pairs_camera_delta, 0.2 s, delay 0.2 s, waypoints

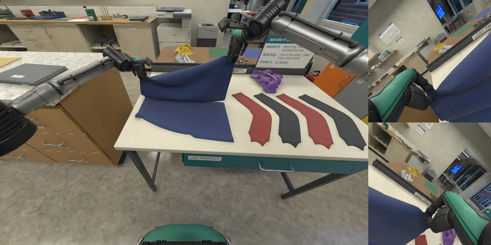R 204 -290 536, 2 39 92, 4 -92 39, 0, tips 17 35 125, 21 49 125, 8 50 126, -12 47 122, -28 49 109. L -210 -241 643, 2 38 93, -4 93 -38, 1, tips 16 -35 125, 22 -51 126, 6 -50 126, -12 -47 122, -28 -49 109. Base. Head 0 35. Camera 1231, 0 -68 -73

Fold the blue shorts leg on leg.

R: position x=+1 y=-13 z=+4 rotation rx=-0.4 ry=+0.1 rz=+0.0 thumb thumb_x=+3 thumb_y=+39 thumb_z=-20 index index_x=-2 index_y=-21 index_z=-10 middle middle_x=-3 middle_y=-11 middle_z=-6 ring ring_x=+0 ring_y=+0 ring_z=+0 little little_x=+0 little_y=+0 little_z=+0 | L: position x=+0 y=-8 z=+2 rotation rx=-0.5 ry=-0.4 rz=+0.3 grip=-1 thumb thumb_x=+5 thumb_y=-40 thumb_z=-21 index index_x=-3 index_y=+24 index_z=-12 middle middle_x=-1 middle_y=+11 middle_z=-6 ring ring_x=+0 ring_y=+0 ring_z=+0 little little_x=+0 little_y=+0 little_z=+0 | base forward=+0 left=+0 turn_left=+0.0
